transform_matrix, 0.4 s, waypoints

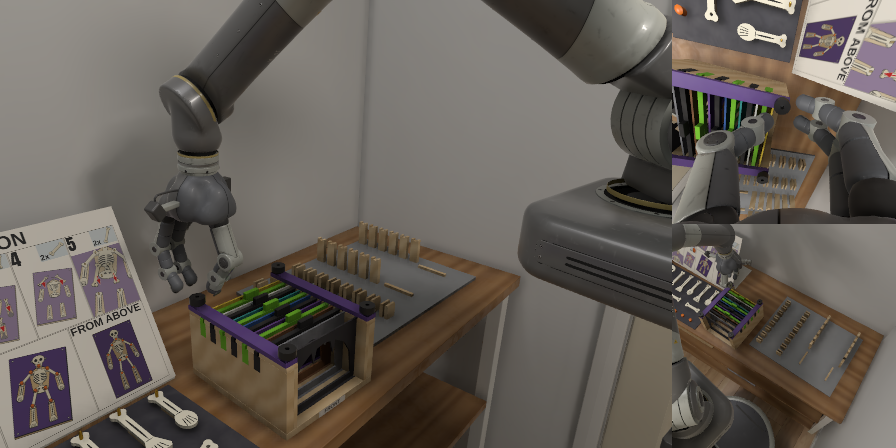R 562 383 175, 3 1 -100, 95 32 3, 26, tips 0 -26 176, 30 24 178, 0 23 178, -30 122 159. Base. Camera -159 740 559, 70 -62 -35, -65 -76 4
matrix: -0.324 0.946 0.031 0.562 0.946 0.324 0.013 0.383 0.002 0.033 -0.999 0.175; gripper: 0.026; thumb: 0.000 -0.026 0.176; index: 0.030 0.024 0.178; middle: 0.000 0.023 0.178; ring: -0.030 0.122 0.159
base: 0.000 0.000 0.000

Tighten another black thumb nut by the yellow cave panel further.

matrix: -0.324 0.946 0.030 0.560 0.946 0.324 0.012 0.381 0.002 0.033 -0.999 0.157; middle: 0.000 0.024 0.178; ring: -0.030 0.126 0.156
